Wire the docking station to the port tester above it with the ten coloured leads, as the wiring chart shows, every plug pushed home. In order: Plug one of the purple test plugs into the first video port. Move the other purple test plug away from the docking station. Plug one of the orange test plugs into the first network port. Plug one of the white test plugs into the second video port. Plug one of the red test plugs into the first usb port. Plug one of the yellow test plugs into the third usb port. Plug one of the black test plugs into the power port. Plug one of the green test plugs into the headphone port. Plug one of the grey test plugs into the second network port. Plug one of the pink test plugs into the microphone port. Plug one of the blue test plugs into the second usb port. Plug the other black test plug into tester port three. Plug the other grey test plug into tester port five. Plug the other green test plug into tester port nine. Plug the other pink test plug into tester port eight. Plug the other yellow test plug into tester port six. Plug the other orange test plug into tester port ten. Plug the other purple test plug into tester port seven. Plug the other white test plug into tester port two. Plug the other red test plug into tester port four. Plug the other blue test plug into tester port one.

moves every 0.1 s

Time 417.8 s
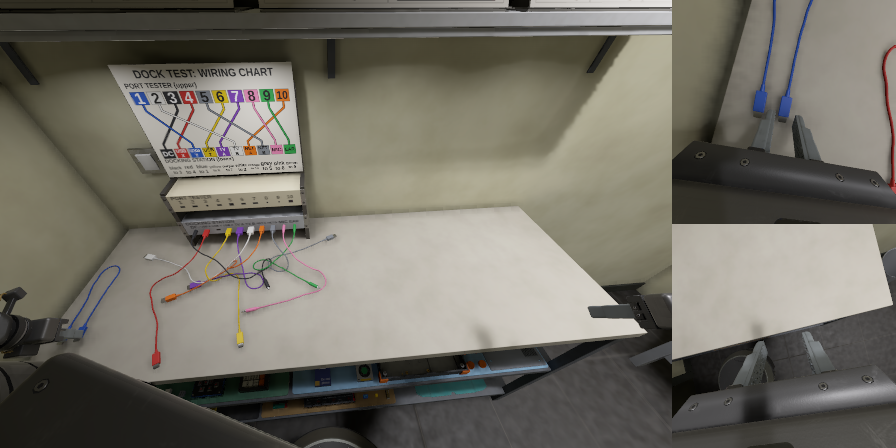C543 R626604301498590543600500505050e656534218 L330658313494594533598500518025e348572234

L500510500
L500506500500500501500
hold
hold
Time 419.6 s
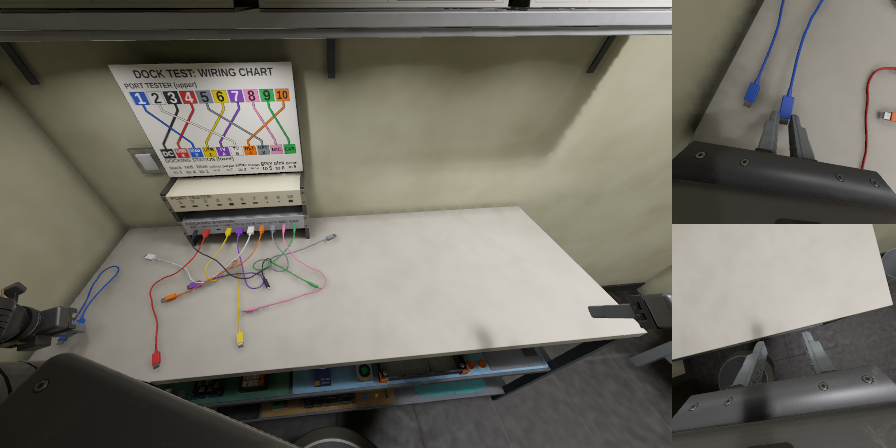C543 R626604301498590543600500505050e656534219 L336652315485594531590500543015e348572234

L533497510500464500500
L534500510500464500500
L533500509500465499500
L531501508500466499500e495474564
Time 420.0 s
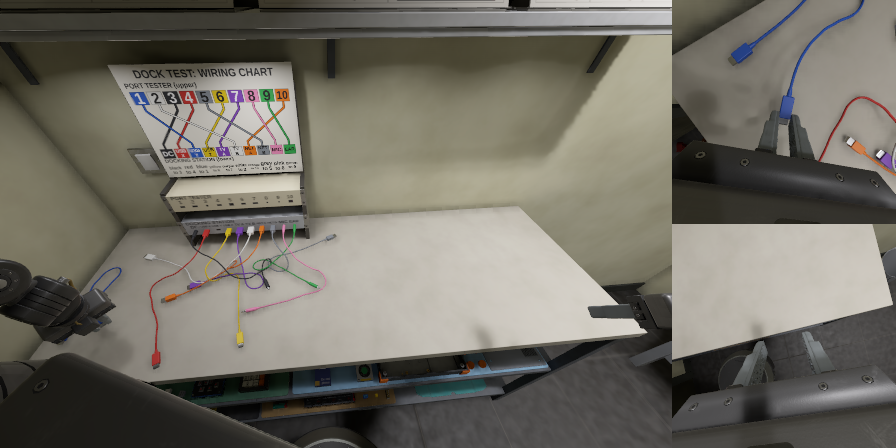C543 R626604301498590543600500505050e656534218 L350652319472594520558500582015e345569249

L530504507500466500500e499464576
L527510505499472500500e506471572
L520516503499480499500e509483555
L511517502500488499500
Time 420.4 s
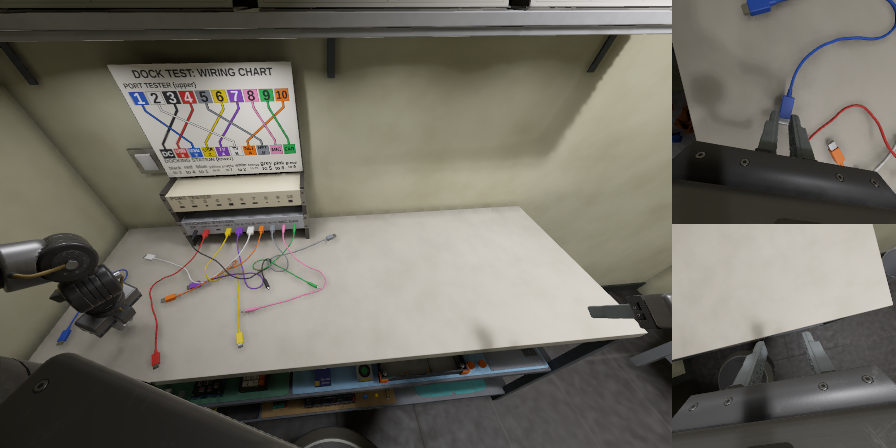C543 R626604301498590543600500505050e655533218 L360656320466594509526501597015e347558276

L505517500
L501512500
L500507500500499500500
hold
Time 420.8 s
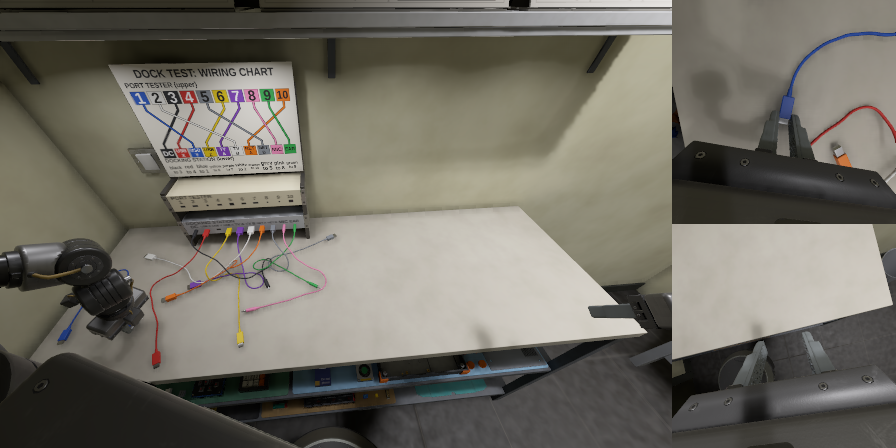C543 R626604301498590544600500505050e656534219 L361661321466594508523500597015e349557283

L500500500500500500500
hold
hold
L500500500500500500511
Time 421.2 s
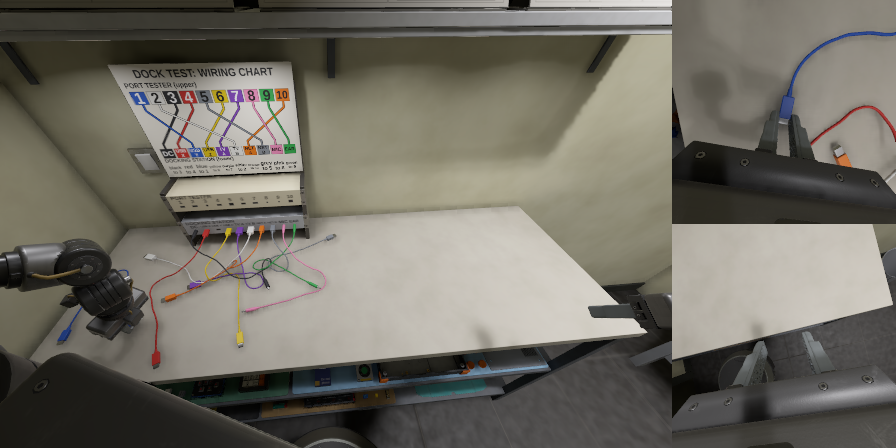C543 R626604301498590543600500505050e656534218 L361661321466594508523500597015e349557283

hold
hold
hold
hold
hold
